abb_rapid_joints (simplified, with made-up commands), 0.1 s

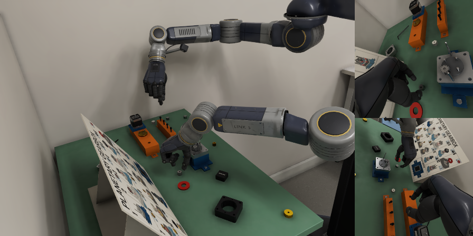R joints 71 87 -84 58 119 -80 -70, 510 -449 172, 0 0 -100, 57 82 0, 9, tips 15 30 124, 15 64 126, 7 43 74, -10 40 66, -21 39 59. L joints -19 70 -68 36 67 -49 -10, 566 -219 41, 0 0 -100, -50 86 0, 14, tips 15 -27 124, 15 -67 125, 6 -43 75, -10 -40 66, -21 -39 60. Torso joints 557. Base. Camera 846 462 607, -35 -81 -47, -90 44 -9
T_ROB_R: MoveAbsJ [71.2,87.2,-83.9,58.5,119.0,-80.0,-70.4], v10, fine, tool0;
T_ROB_R: g_MoveTo 8.8;
T_ROB_R: Set_thumb [15.3,30.0,124.3];
T_ROB_R: Set_index [15.1,64.3,125.6];
T_ROB_R: Set_middle [6.5,43.4,74.4];
T_ROB_R: Set_ring [-10.1,40.1,65.9];
T_ROB_R: Set_little [-21.4,39.0,59.4];
T_ROB_L: MoveAbsJ [-19.2,69.6,-68.4,35.7,67.0,-48.6,-10.0], v10, fine, tool0;
T_ROB_L: g_MoveTo 13.8;
T_ROB_L: Set_thumb [15.3,-26.5,124.0];
T_ROB_L: Set_index [15.2,-67.4,125.0];
T_ROB_L: Set_middle [6.4,-43.3,74.6];
T_ROB_L: Set_ring [-9.7,-40.0,66.3];
T_ROB_L: Set_little [-21.2,-39.1,59.7];
Set_torso [556.6];
Set_base [0.0,0.0,0.0];

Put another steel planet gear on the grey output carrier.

T_ROB_R: MoveAbsJ [71.3,87.2,-83.9,58.5,118.9,-79.9,-70.3], v10, fine, tool0;
T_ROB_R: g_MoveTo 8.5;
T_ROB_R: Set_thumb [15.4,29.2,124.3];
T_ROB_R: Set_index [14.9,64.1,125.6];
T_ROB_R: Set_middle [5.7,43.4,74.2];
T_ROB_R: Set_ring [-10.2,40.3,65.6];
T_ROB_R: Set_little [-21.0,39.0,59.4];
T_ROB_L: MoveAbsJ [-19.8,69.4,-68.3,34.8,67.1,-48.1,-10.5], v40, fine, tool0;
T_ROB_L: g_MoveTo 13.6;
T_ROB_L: Set_thumb [15.4,-26.5,124.1];
T_ROB_L: Set_index [15.0,-67.8,125.1];
T_ROB_L: Set_ring [-9.8,-40.1,65.7];
T_ROB_L: Set_little [-20.9,-39.2,59.8];
